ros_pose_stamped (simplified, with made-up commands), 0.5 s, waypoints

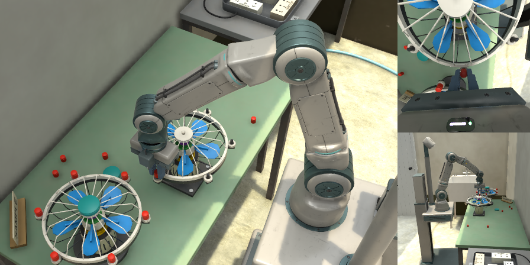R 463 127 177, 0 0 -100, -99 14 0, 16. Base. Camera 97 746 1199, 24 -59 -77, -93 -37 0
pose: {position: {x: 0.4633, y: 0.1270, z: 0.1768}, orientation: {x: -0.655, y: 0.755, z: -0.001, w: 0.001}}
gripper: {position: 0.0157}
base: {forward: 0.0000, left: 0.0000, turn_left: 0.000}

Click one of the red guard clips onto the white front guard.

pose: {position: {x: 0.4637, y: 0.1267, z: 0.1547}, orientation: {x: -0.655, y: 0.755, z: -0.001, w: 0.001}}
gripper: {position: 0.0000}
base: {forward: 0.0000, left: 0.0000, turn_left: -0.001}
